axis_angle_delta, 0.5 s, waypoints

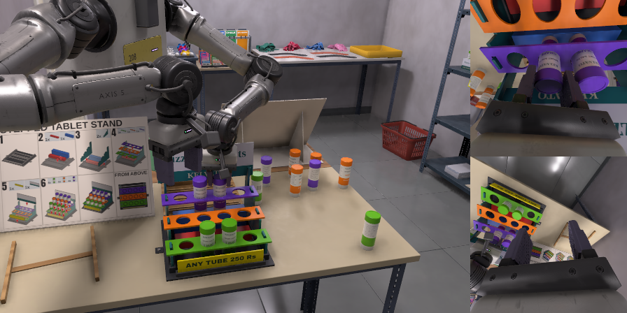R 342 -360 360, 0 0 -100, -39 -92 0, 60. L 315 -36 170, -5 16 -99, -97 -25 1, 40. Base. Camera 619 -957 695, -25 87 -42, 96 28 2

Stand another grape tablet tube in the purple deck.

right position: 0.0 0.0 0.0
left position: 0.1 0.0 1.6; rotation: 0.30 -0.95 0.12 0.8; gripper: 5.5
base: 0.0 0.1 0.0
